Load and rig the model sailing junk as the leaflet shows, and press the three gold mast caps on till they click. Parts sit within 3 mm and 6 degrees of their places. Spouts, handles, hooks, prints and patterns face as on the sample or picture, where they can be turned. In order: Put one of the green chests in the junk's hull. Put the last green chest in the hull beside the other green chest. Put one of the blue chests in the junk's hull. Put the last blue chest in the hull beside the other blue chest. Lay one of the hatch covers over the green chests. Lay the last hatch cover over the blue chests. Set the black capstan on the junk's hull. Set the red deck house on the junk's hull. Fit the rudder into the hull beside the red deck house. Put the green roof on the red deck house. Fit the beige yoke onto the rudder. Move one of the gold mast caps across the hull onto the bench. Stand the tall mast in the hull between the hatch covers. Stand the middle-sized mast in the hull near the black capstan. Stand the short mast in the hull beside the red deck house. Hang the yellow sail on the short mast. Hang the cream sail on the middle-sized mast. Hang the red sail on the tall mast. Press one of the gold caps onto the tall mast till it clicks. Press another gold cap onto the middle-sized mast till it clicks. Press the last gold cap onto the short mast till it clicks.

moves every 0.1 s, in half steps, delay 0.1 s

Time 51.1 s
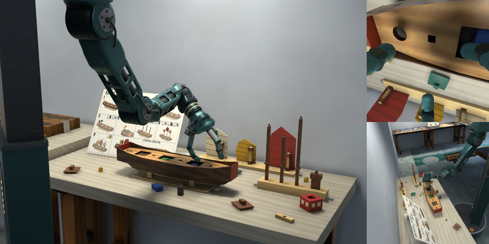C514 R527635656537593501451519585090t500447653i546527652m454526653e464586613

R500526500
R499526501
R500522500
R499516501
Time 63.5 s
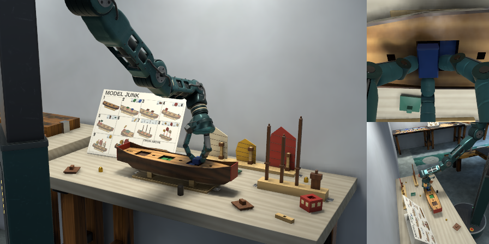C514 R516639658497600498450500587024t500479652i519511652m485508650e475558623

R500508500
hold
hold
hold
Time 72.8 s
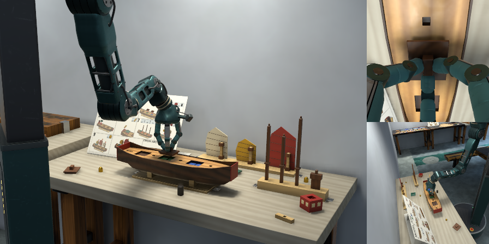C514 R485634672501600499414500448010t500486652i512507652m489506651e450580599

Rt501511494i489489493m508494495
Rt501511494i489489493m508494495
Rt501511494i489489492m508494495
R500502500t501511494i489489492m508494495
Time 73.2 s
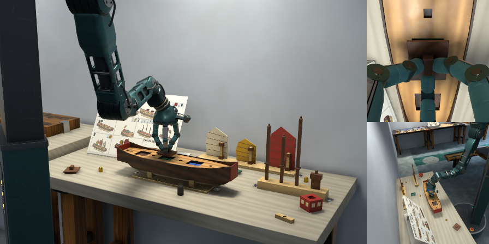C514 R484635673500600500414500448010t500486652i513507652m489506651e450580600

R501510501497500497500i489489493m508495496
R501516501497502494500t501511495i489489493m508495496
R500518500t501511495i489489493m508495496
R499516499t501511494i489489492m508495495
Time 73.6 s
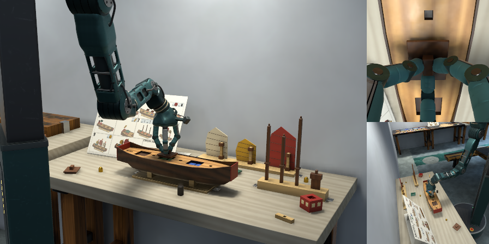C514 R484637673503600498414501449011t500486652i512507652m489506651e450580601

R500514500t501511494i489489493m508495495
R500512500t501511494i489489493m508495495
Rt501510495i490489493m508494495
Rt501510495i490489493m508494495
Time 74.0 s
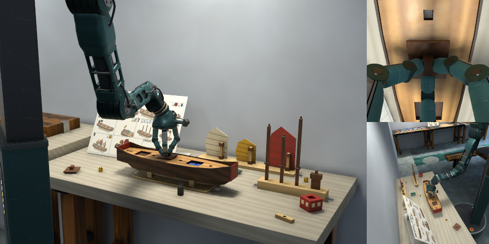C514 R484639673503600499414502449010t500487651i512507652m489506651e449580601

Rt501510495i490489493m508495495
Rt501510495i490489493m508495495
Rt501510495i490489493
R501498499t501510495i490489494
R501492499t501510495i490489494
R501492499t501510495i490489493m507495496
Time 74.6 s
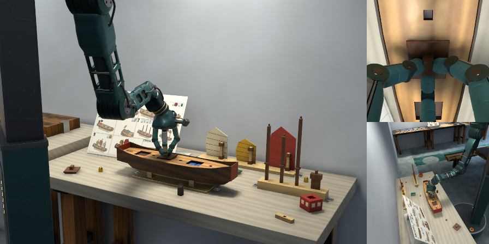C514 R484639673503600499414502449010t500486651i513507652m489506651e449580601

R500496500t501511494i489488492m507495496
R500498500t501511494i489488492m507495496
Rt501511495i489488493
Rt501511495i489488493m507495496
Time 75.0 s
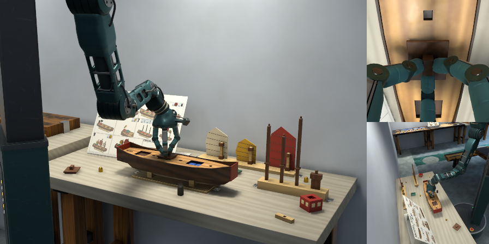C514 R484638673503600499414502449010t500486651i512507652m489506651e449580601

R499500501499500501500t501511495i489488493
R497500503500500503500t501512494i489488492m506495496
R499502501500500503500t501512494i489488492m506495496
R500506500t501511494i489488492m506495496
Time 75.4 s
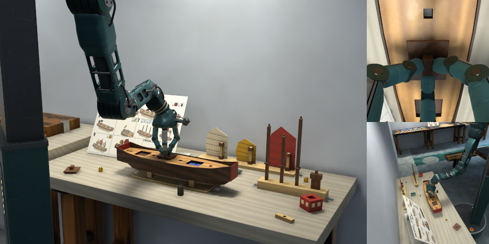C514 R484638673501600498414500449010t500486652i512507652m489506651e450579601

R500508500t501511495i490488493m506495497
R500508500t501511495i490488493m506495497
Rt501511495i490488493m506495497
R500502500t501511494i489488492m506495496
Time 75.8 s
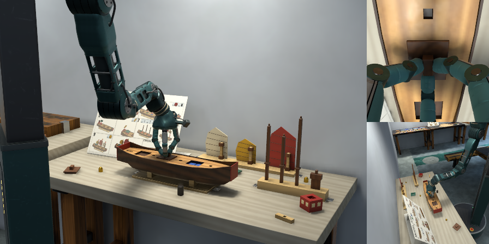C514 R484639673501600498414500449011t500486652i512507652m489506651e450579602

Rt501511494i490488493m506495497
Rt501511494i490488493m506495497
Rt501508496i492492495m505497498
Rt500503499i497497499m502499499
Rt500499500i501500500m499500500
Rt500499500m499501500
Rt500498500i501501500m498501500
Rt500498500i502501500m498501500
Rt500494500i505503500m494503500
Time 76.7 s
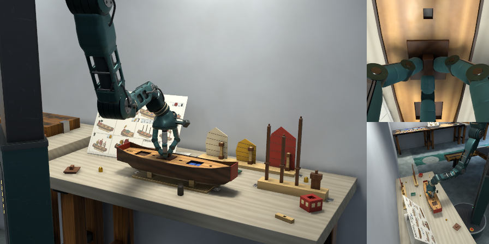C514 R484640673501600498414500449015t500484652i514508652m488507652e450579602

Rt500494500i506504500m494504500
Rt500495500i504502500m494503501
Ri502501500
hold
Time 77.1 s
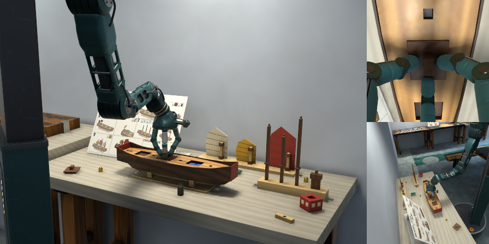C514 R484640673501600498414500449028t500477652i520511652m481511652e450579602

Rm498501500
hold
Rm498501500
hold
R500498500t500498500i502501500m498501500
R500486500
R493474501500498500500t500501500i499500500m501499500
R465470507500490500500t500504499i495497499m504498499
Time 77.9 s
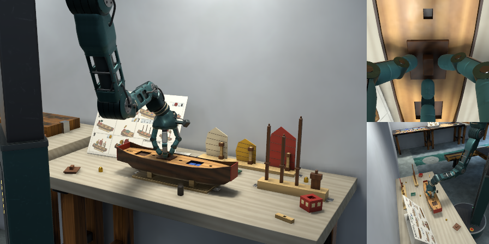C514 R484639673501600498414500449032t500476652i521512652m479512652e450579602

R431472512500482500500t500501500i498499500m501499500
R405478517500474500500t500502499i497498499m502499499
R392486521499468501500t500499501i501501501m500500501
R388492522500466503500t500500501
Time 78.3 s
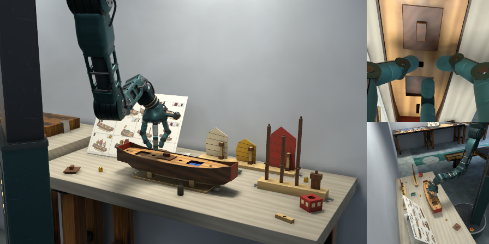C514 R472633675502600499420501440027t500478652i518510652m481511652e446580600

R388492522500464503500
R389494521501464501500
R388494522501462501500
R388494522500462503500
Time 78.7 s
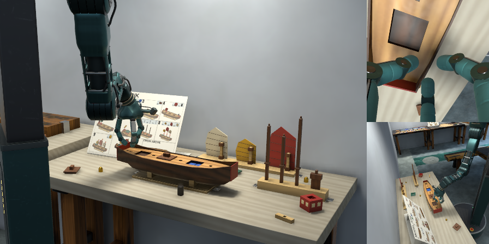C514 R448631680501600499438500421028t500478653i519511653m481511653e439580601

R389494524500462503500
R388494522500462503500
R389494521501464501500
R389496521501466501500
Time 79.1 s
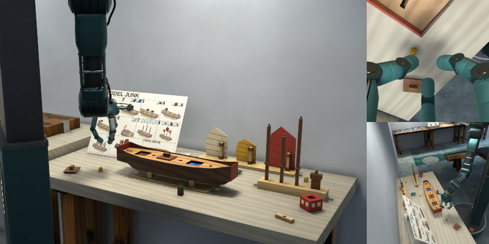C514 R425630685501600499462499407027t500478653i519511653m481511653e432578605

R389498521501466501500
R392500521501468501500
R401504518500474503500
R425510515500484503500
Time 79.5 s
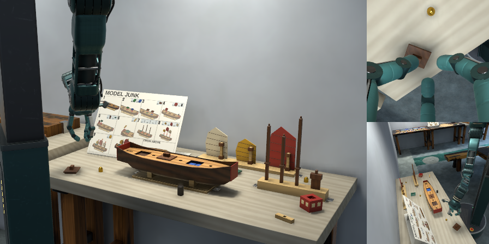C514 R402630689501600500486500401027t500478653i519511653m481511653e424574610

R452512511501492501500
R477508505
hold
hold
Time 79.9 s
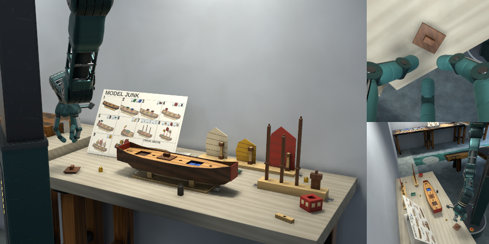C514 R390632691501600500494500400027t500478653i519511653m481511653e418570615

R501500499
hold
R500510500e500510500
R500526500e500526500
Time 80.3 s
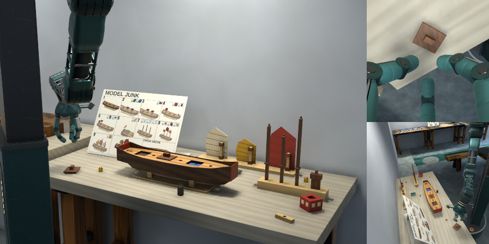C514 R390632691500600500494500400027t500478653i519511653m481511653e418570614

R500542500e500540500
R500552500e500544500
R500552500e501544501
R500546500e500542500
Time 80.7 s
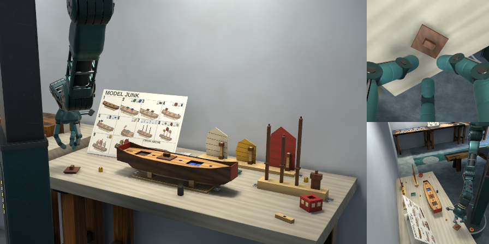C514 R390640691500600500493500400027t500478653i519511653m481511653e418577614

R500534500e500542500
R500520500e500534500
hold
hold
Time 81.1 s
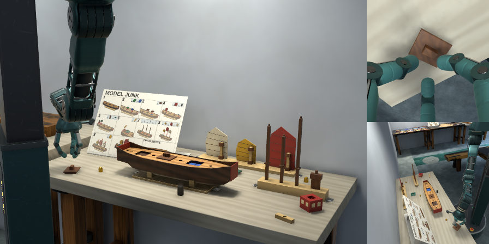C514 R390647691500600500493500400027t500478653i519511653m481511653e418585614

hold
R501500499
hold
R503512500500498500500
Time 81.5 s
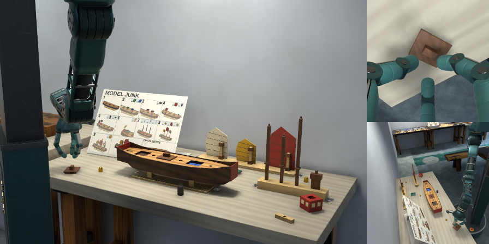C514 R390647691500600500493500400027t500478653i519511653m481511653e418586614

R501528501500496500500
R503540503
R503546503500496500500
R503542500
